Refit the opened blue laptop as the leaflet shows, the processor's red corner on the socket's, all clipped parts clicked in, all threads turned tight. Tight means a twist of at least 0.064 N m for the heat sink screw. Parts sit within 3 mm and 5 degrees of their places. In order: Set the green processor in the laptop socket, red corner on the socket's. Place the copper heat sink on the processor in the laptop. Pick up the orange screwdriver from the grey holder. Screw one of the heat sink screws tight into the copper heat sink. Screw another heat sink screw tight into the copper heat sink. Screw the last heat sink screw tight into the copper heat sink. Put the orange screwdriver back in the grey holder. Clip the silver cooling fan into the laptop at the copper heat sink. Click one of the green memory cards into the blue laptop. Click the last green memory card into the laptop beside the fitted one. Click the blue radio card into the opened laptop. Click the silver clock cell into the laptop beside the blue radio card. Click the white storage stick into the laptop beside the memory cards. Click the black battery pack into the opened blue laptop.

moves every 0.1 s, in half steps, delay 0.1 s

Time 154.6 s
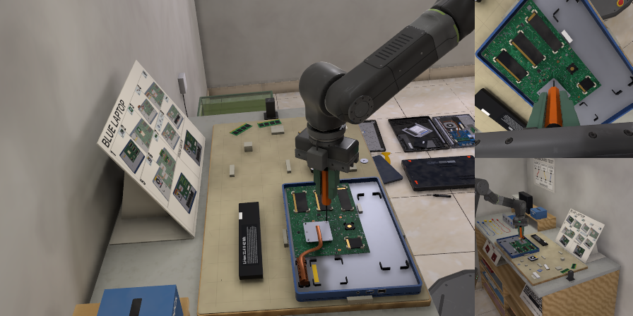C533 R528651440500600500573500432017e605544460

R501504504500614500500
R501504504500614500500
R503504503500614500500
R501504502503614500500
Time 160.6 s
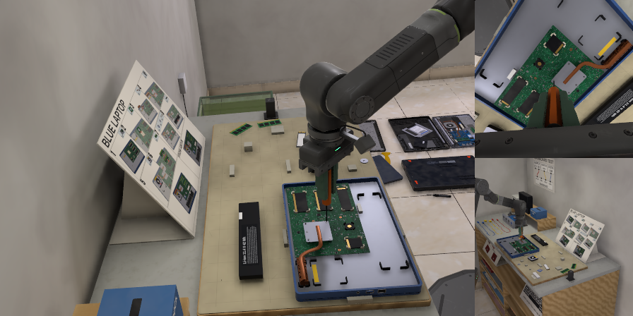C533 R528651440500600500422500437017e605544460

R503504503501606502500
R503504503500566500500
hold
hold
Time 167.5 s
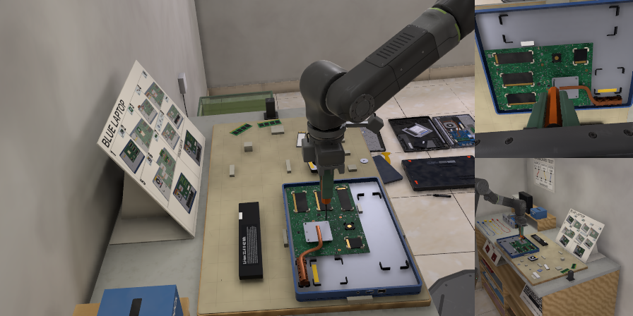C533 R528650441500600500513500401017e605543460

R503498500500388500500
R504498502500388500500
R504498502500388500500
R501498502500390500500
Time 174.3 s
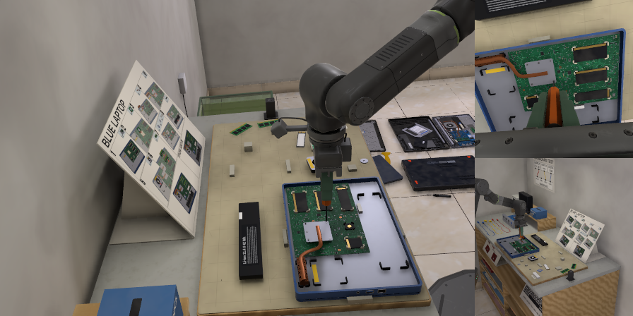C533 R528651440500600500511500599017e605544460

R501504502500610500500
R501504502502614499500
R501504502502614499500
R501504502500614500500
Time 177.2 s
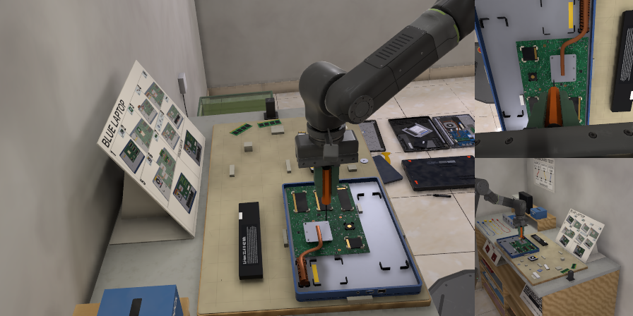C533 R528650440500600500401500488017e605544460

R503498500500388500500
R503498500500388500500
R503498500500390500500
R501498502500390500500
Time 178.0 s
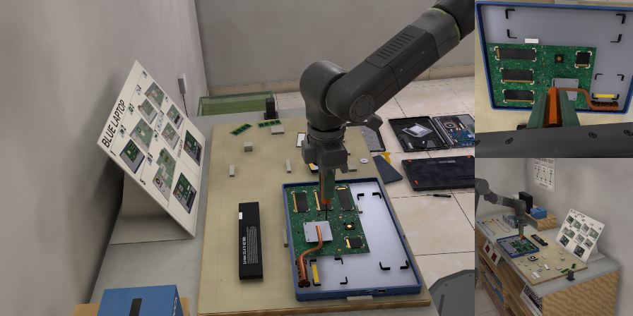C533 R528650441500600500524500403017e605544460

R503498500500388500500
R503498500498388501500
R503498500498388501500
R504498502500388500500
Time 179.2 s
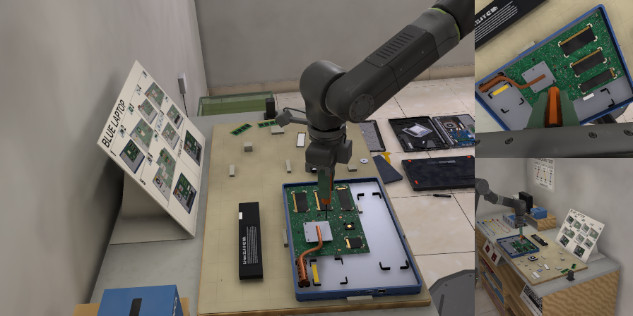C533 R528650440500600500533500595017e605544460

R503508503500486500500
R501506502500542500500
R503504500500586500500
R503504500500604500500
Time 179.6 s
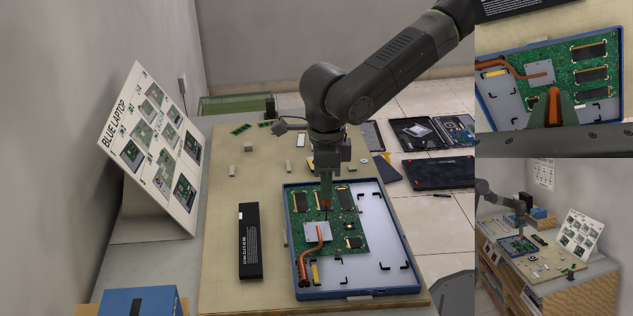C533 R528651440500600500519500598017e605544460

R501504502500608500500
R501504502498608501500
R501504502498608501500
R501504502501608502500
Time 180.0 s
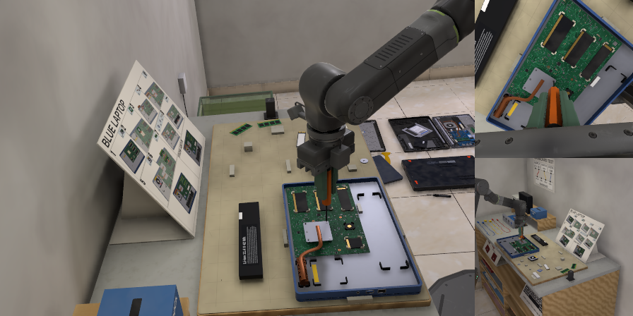C533 R528651441500600500583500555017e605544460

R501504502501608502500
R501504502500608500500
R500504503500608500500
R500504503500610500500
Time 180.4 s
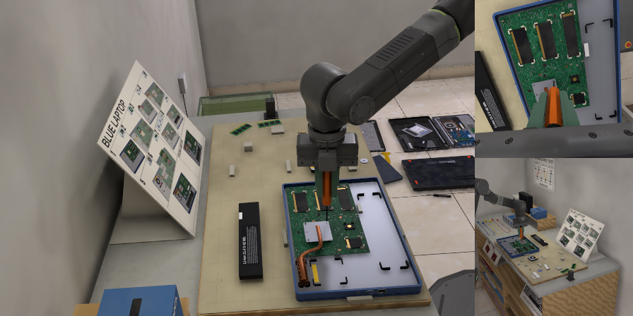C533 R529651440500600500598500478017e605544460

R501504502501602502500
R501504502501564502500
hold
hold
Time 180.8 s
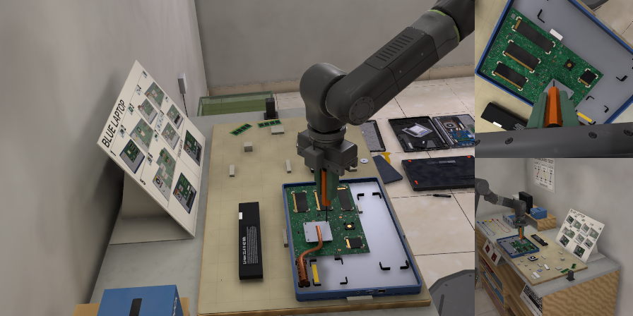C533 R528651440500600500562500422017e605544460

hold
R503504503501520502500
R503506503501538502500
R500506503500542500500
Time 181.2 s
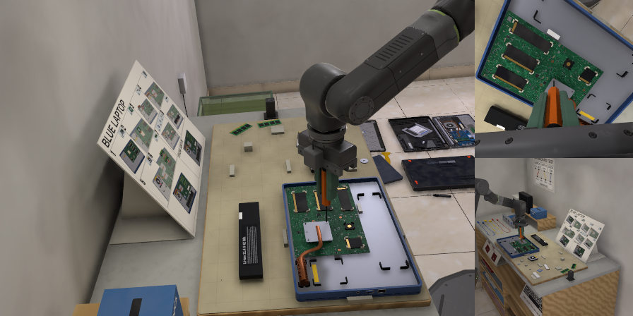C533 R528651440500600500556500417017e605544460

R500506503500542500500
R501506502500544500500
R501506502501544502500
R501506502501542502500
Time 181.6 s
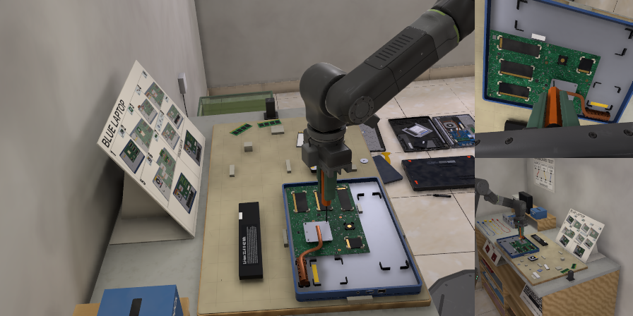C533 R528651440500600499528499404017e605544460

R501506504500542500500
R501506504500544500500
R501506502500544500500
R501506502503544500500
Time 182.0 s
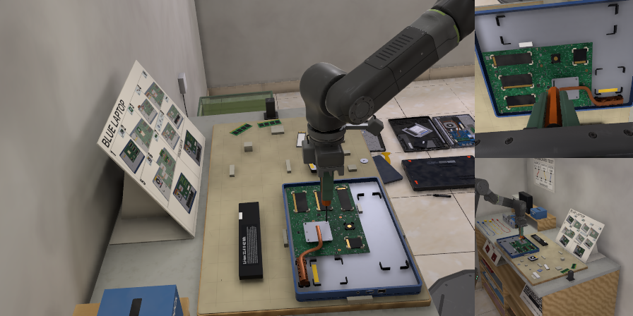C533 R528651440500600499496499400017e605544460

R501506502501544502500
R503506503500544500500
R503506503500544500500
R501506502500544500500
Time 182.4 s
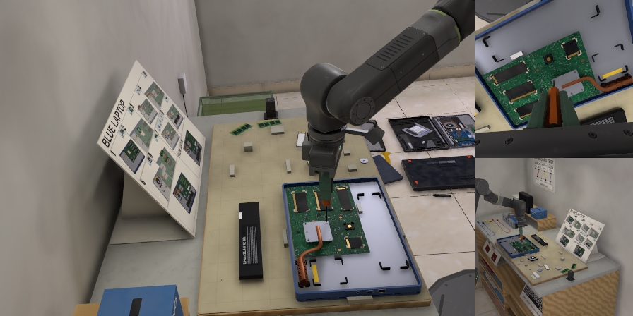C533 R528651440500600500465500406017e605544460

R501506502500544500500
R501506502500546500500
R503506503500544500500
R503506503500544500500
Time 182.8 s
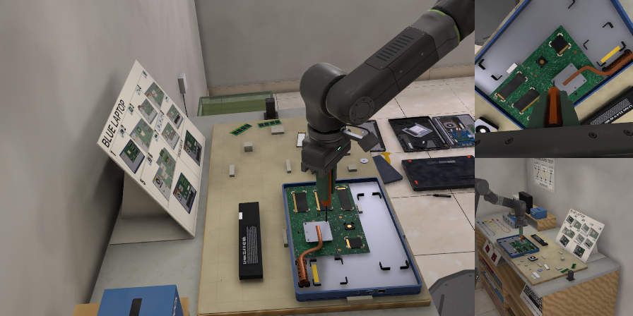C533 R528651440500600500436500423017e605544460

R503506503500544500500
R501506502502544499500
R501506502502544499500
R501506502500546500500
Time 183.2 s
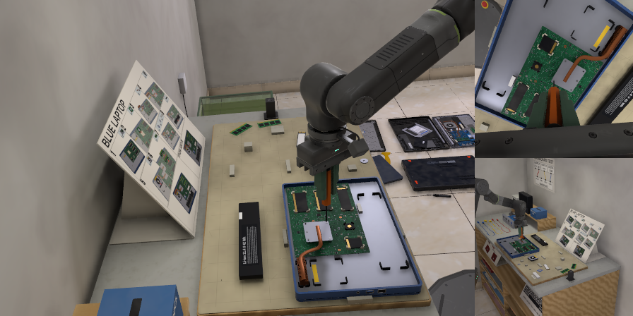C533 R528651440500600500415500447017e605544460

R503506503500546500500
R503506503500544500500
R503506503500544500500
R504506502500544500500
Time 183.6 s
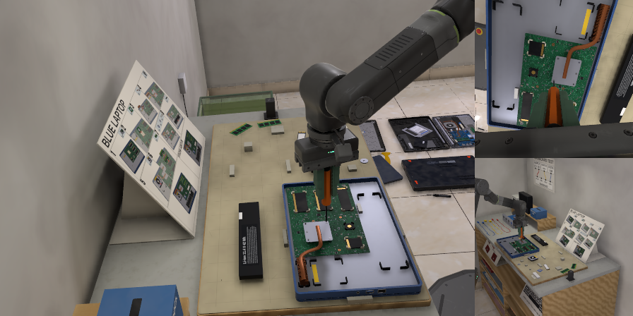C533 R528651440500600500403500477017e605544460

R503506500500542500500
R501506502502528499500
hold
hold
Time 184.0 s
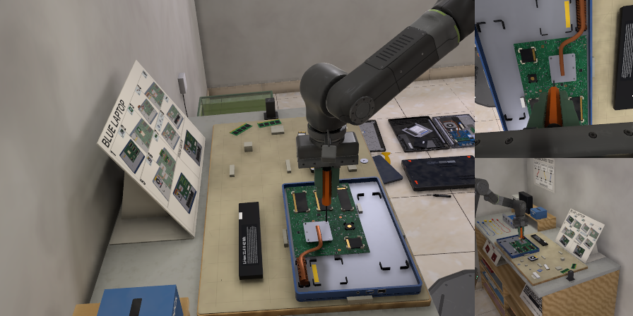C533 R528651440500600500400500503017e605544460

hold
R503498503
R503488503
R501470513500502503500
R498456528500502503500
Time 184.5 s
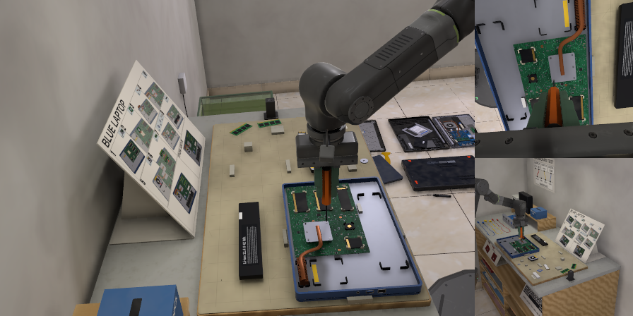C533 R528650441501600500400501504017e605544460

R493460565500506500500
R487468597500508497500
R483478614500510497500
R482482619502512496500
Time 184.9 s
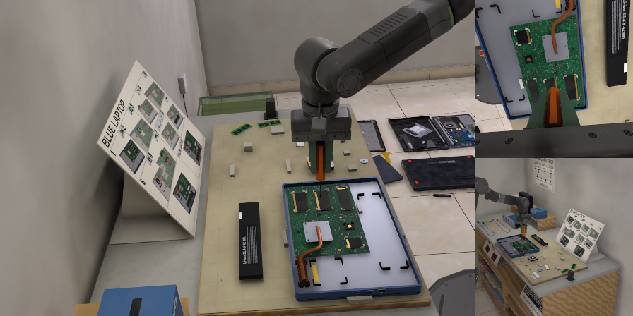C533 R526642454500600500400500508017e607540467

R484488621502512496500
R484490621502512496500
R484490621502510496500
R484492621502510496500
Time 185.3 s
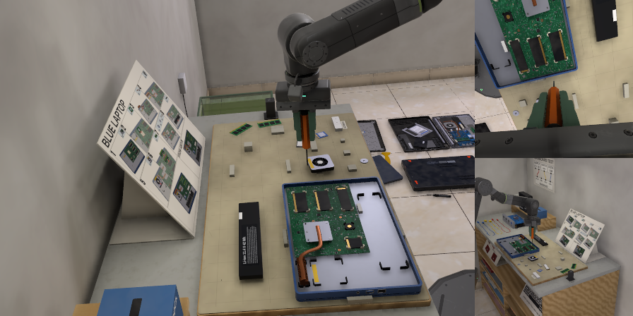C533 R522639480503600500402503517017e604541478

R484496621502512499500
R484496621500512500500
R484496621500510500500
R484498621500508500500
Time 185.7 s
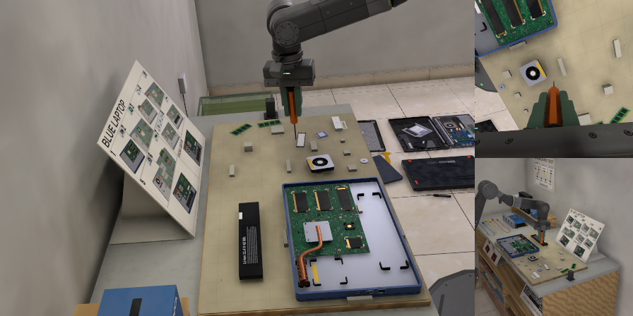C533 R518638507505600499403505526017e598544489

R484498621500508500500
R484498621501508502500
R484502621501508502500
R484504621500508503500
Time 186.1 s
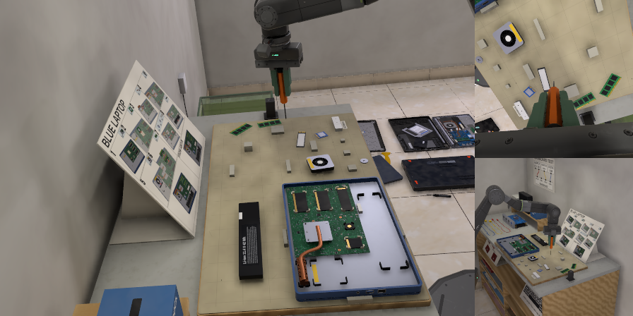C533 R513638534505600499405506532017e592550502

R481504621501506504500
R482506619502504506500
R486510611502504506500
R486512600502504506500
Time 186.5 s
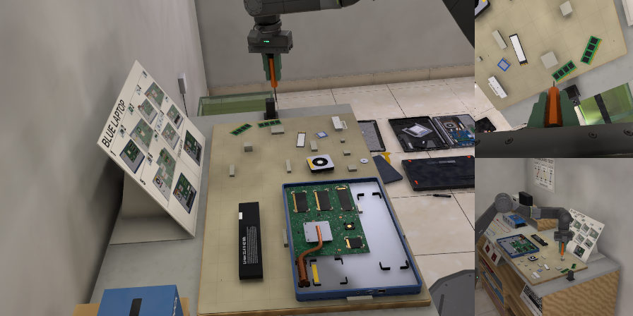C533 R509640561503600499407503536017e585560516

R490520573
R494526545
R499516520
R501504504
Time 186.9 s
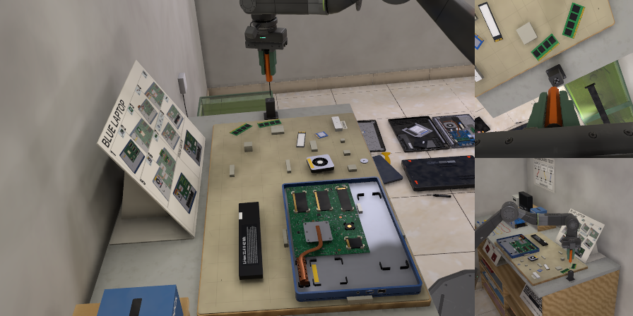C533 R506644578501600499407501538017e581570525

R503498500501500502500
hold
R502498499
hold
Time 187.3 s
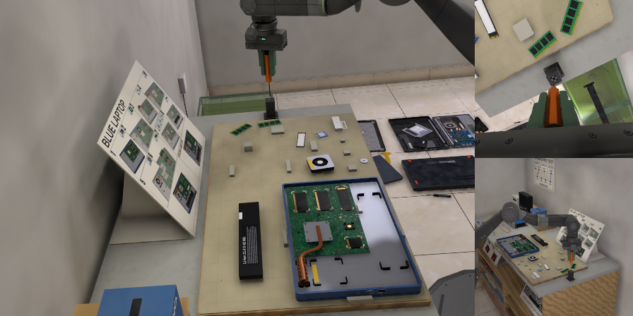C533 R506645579500600500407500538017e581571526

hold
R502498496
hold
R502498496
hold
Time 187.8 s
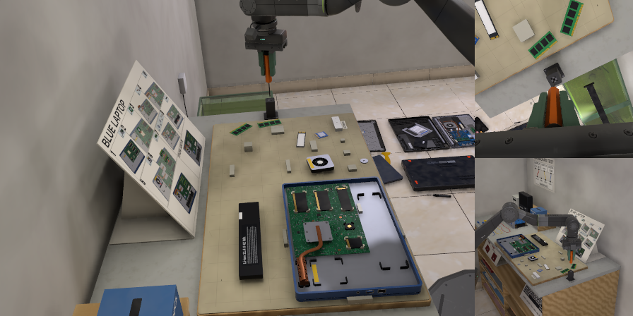C533 R506645578500600500407500538017e581571525

hold
hold
R502508499
R502520499
R502532499
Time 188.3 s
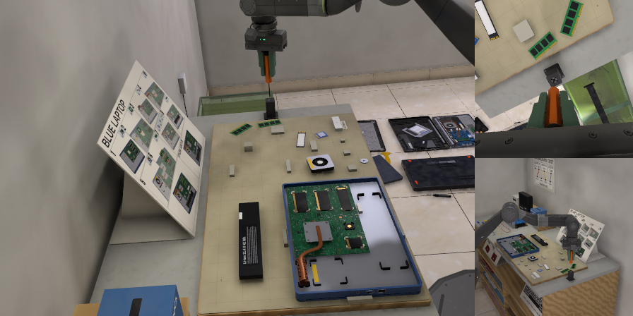C533 R506646578500600500407500538017e581571525

R503538500
R503542497
R502540499
R502532499
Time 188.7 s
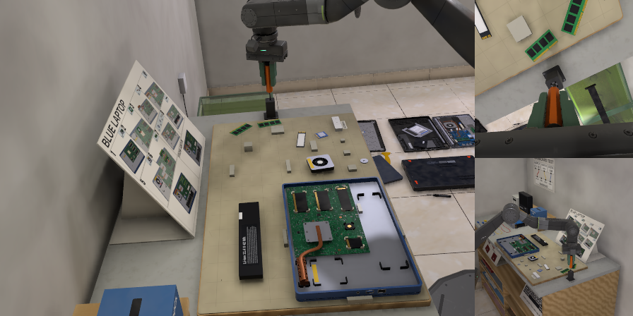C533 R506654578500600500407500538017e580573526

R502522499
R502510499
hold
hold
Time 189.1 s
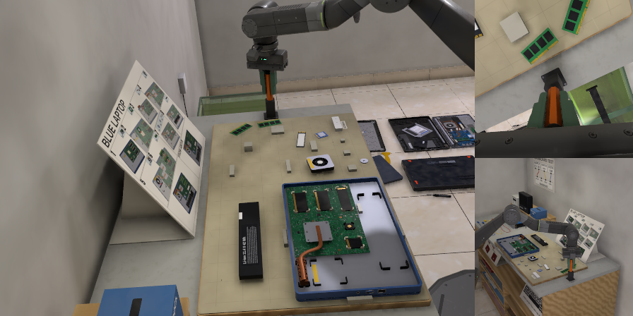C533 R506660578500600500407500538017e579574526

R502498499500500500523
hold
hold
hold
hold
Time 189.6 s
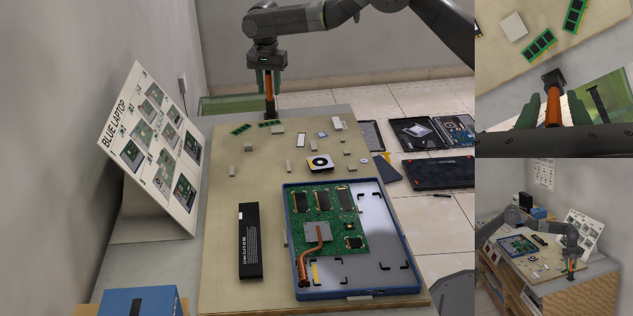C533 R506660578500600500407500538040e579575526

hold
R502468499
R502432499
R503402497
R506394492495500504532
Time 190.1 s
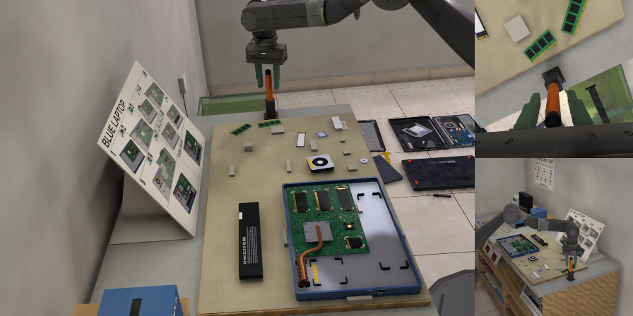C533 R506653578500600500407500538040e580572526

R514412464479498524500
R525442435460496543500
R535466419453502552500
R533484413451510554500
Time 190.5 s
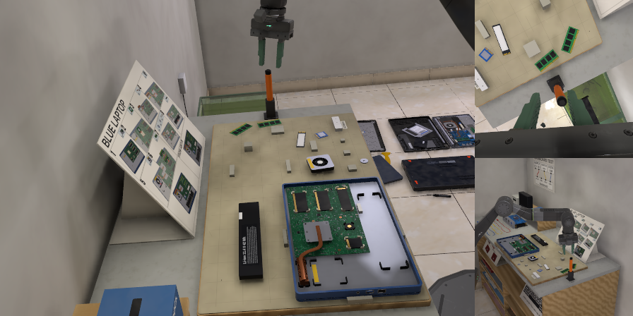C533 R509634571483597485408490537040e591558524

R533494410453518549500
R533500410455526545500
R534506411458534540500
R534510411462540533500
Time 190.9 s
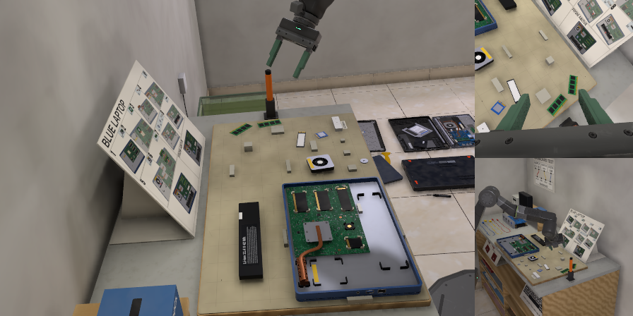C533 R516633551446574459421473555072e609543521

R534516409466546525500
R536522407469548516500
R536528407475548508500
R537536406479546500500
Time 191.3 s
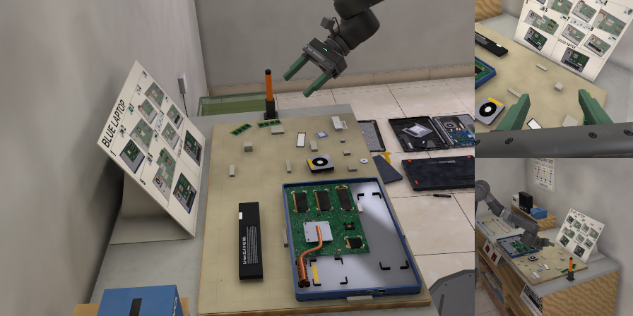C533 R523636532420550466450477584072e620535515

R537550403481542490500
R537560406484536482500
R534572417487526477500
R527578431490518477500
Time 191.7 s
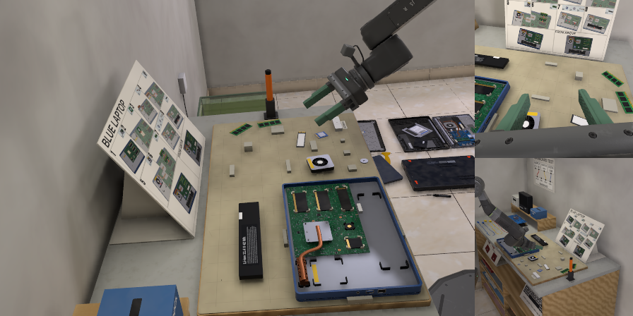C533 R530646511416552487480492598072e622532505

R517574453493510480500
R510560472495502486500
R508532488496500493500
R505508496
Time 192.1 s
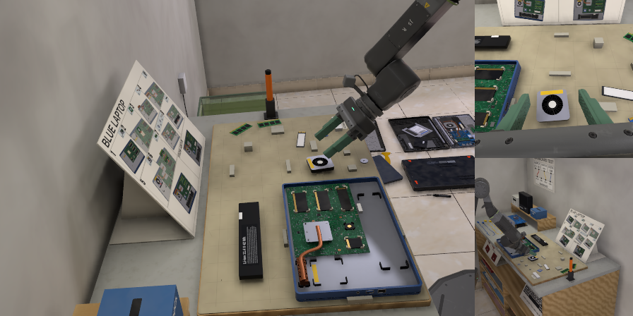C533 R534662500423564491488499599072e612537503

hold
hold
hold
hold
hold
